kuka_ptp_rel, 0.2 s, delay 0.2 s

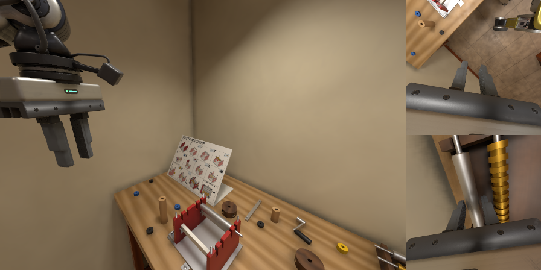R joints 93 79 -122 57 -79 53 -67, 393 -679 878, 17 -18 -97, -68 69 -24, 31. L joints 142 46 -103 97 -51 109 -46, 359 215 1268, 0 0 -100, -98 18 -1, 24. Torso joints 443. Base. Head -2 15. Camera 133 -3 1365, 96 -3 -26, -3 -100 0

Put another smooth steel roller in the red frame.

R: PTP_REL {A1 1.62, A2 0.89, A3 0.47, A4 1.07, A5 -1.62, A6 1.54, A7 0.56}
R: GRIP(0.2)
L: PTP_REL {A1 0.06, A2 0.18, A3 0.02, A4 0.14, A5 0.01, A6 0.03, A7 0.00}
